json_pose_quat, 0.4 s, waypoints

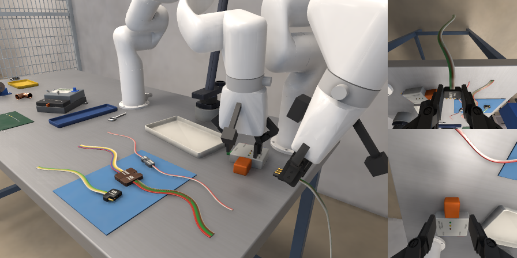R 276 270 73, -17 -2 -99, 15 -99 0, 58. L 362 414 105, -2 -31 -95, 100 -9 0, 32. Camera 809 504 356, -75 -53 -39, -58 82 0
{"right": {"position": [0.276, 0.270, 0.073], "rotation": [0.006, 0.994, 0.073, -0.085], "gripper": 0.058}, "left": {"position": [0.362, 0.414, 0.105], "rotation": [0.107, 0.728, 0.667, -0.114], "gripper": 0.032}}

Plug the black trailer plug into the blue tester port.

{"right": {"position": [0.270, 0.271, 0.056], "gripper": 0.048}, "left": {"gripper": 0.001}}
